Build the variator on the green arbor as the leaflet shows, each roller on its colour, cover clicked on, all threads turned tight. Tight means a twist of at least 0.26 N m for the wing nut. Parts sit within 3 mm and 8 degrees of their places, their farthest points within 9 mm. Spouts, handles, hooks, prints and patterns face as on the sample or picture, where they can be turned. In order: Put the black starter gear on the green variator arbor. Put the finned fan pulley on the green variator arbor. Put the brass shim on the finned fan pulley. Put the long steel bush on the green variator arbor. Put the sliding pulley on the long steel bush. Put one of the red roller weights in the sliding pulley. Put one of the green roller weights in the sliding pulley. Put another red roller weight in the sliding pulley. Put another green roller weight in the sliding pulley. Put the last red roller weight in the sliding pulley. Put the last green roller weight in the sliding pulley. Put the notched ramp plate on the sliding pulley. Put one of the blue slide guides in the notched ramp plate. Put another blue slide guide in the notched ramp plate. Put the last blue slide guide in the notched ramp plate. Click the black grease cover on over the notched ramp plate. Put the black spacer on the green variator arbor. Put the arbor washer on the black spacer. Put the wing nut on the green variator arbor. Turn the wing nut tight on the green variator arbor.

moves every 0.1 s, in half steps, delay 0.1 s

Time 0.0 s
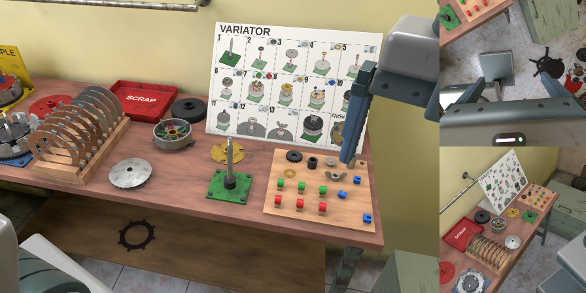C540 R540555304500600500583500444110e459473277

hold
R502504514
R503510538500502500500
R502526568498510502500
R503546592495524505500
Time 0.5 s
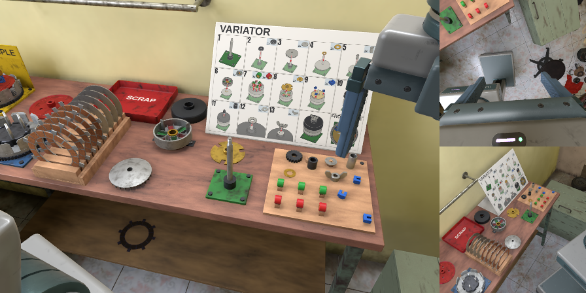C540 R540557311500600500581500442110e461474282

R503560604493536507500
R503566610491544507460
R501568609491548509460
R501570607491554511463
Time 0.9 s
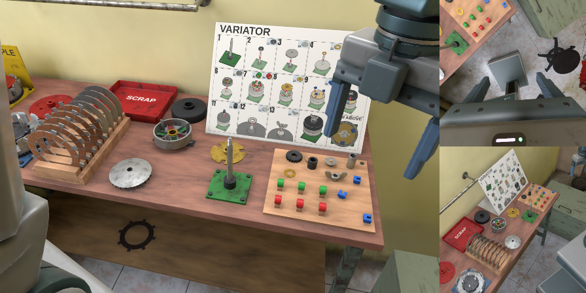C540 R541570333493600495560500420070e470478304

R501570607494558513500
R501570609496562515500
R499572609496564517500
R499574609498564518500e541572592
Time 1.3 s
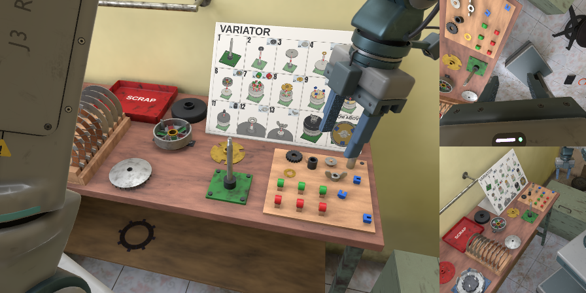C540 R540585356479598496521500402056e480490326

R501574609500564518500
R501574609502564516500
R501576609506564515500
R503576608508560515500
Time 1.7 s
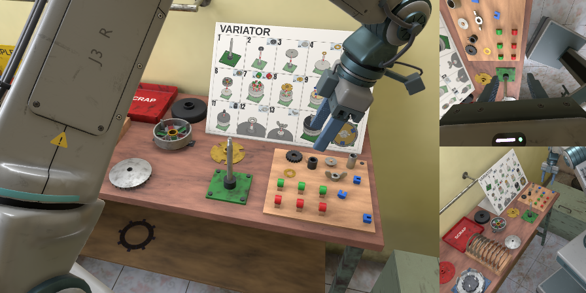C540 R540601378468594508475500403056e488506341

R505576608508556513500
R505580608509552511500
R505582604509548509500
R506584598509542509500
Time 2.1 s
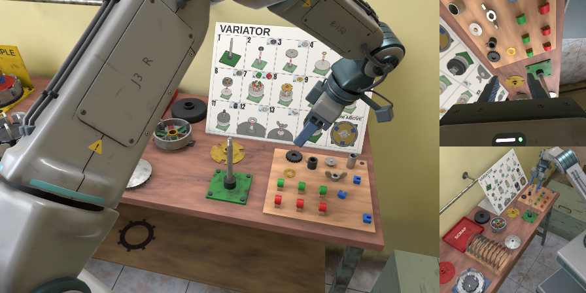C540 R541618400465590525441500419056e494521350

R508578580509528505500e518572532
R507566554506514501500
R503542528
R503518510
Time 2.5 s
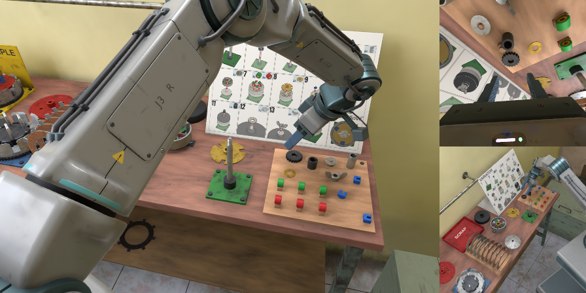C540 R541632412466588532431500428056e497533355

hold
R500498500
hold
hold
R500520498500502500500
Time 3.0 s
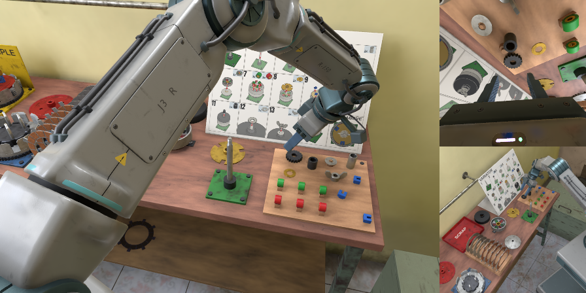C540 R542633413466588533431501428056e497534355

R500544496500502502500
R498556496
R500548498
R500530498
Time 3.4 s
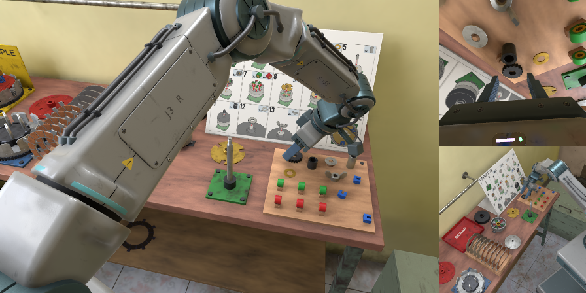C540 R541642412466588533430500428056e500539356

R500516500500502500475
R500506500
R500504502500500500500
hold
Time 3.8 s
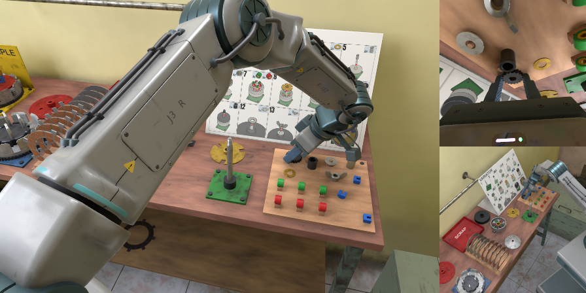C540 R541643412466588534430500429040e500540356

hold
R498480500
R492452497
R474420487
R457406475500498500500e454414486
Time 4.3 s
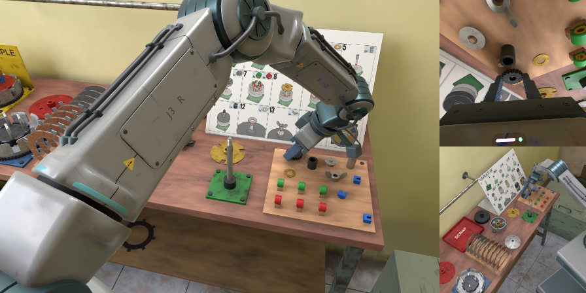C540 R540637411466588534430500429040e497532354

R440406467500496500500e441406479
R431414462e438406471
R424420459500496500500e439408463
R420424455498496502500e439414459
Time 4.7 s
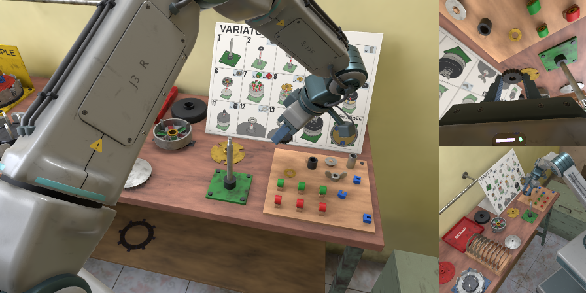C540 R528619405466588533431501427040e484512349

R416432454498496502500
R414440452498496500500
R414454452500496500500
R420472455
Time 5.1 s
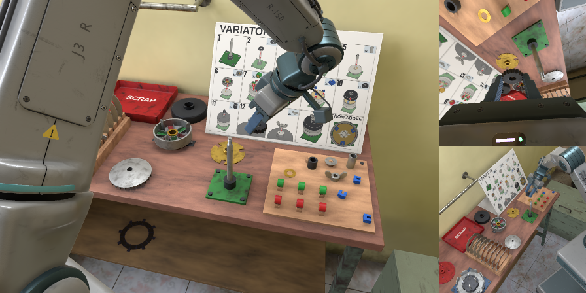C540 R510605395465588532433500426040e472496338

R444498469
R468516482498498500500
R487518494
hold
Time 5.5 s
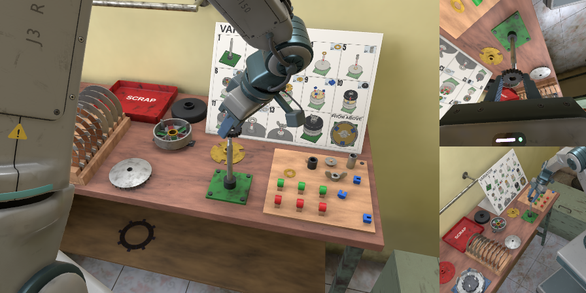C540 R500605389464588531434500425040e468493334

R500500498
hold
R500502500
R500516500
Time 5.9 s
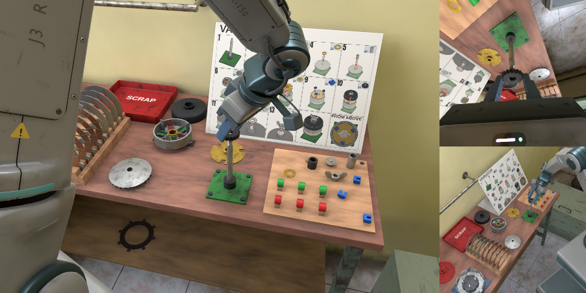C540 R500606389464588531434500425040e468493334

R500534500502500502500
R500552500
R500562500
R500576500e517544542
